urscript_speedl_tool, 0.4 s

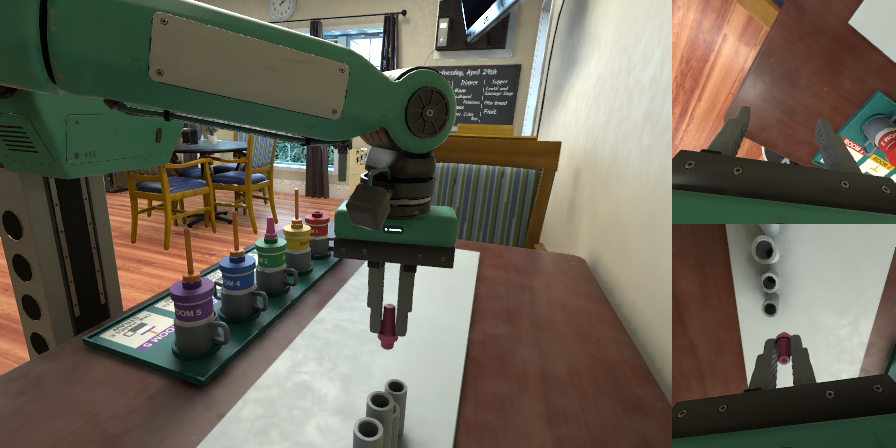R 59 207 350, 0 100 0, -98 0 21, 15. L 20 166 1040, 0 100 0, 0 0 -100, 72. Base. Camera 326, 1 28 96, 100 -2 0

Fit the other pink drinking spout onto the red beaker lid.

speedl(in_tool([-0.214, 0.093, -0.041, 0.00, 0.00, 0.00]), a=5) # right
rq_move(234) # right
speedl(in_tool([0.000, 0.000, 0.000, 0.00, 0.00, 0.00]), a=5) # left
rq_move(88) # left
set_base([0.000, 0.000, 0.000])
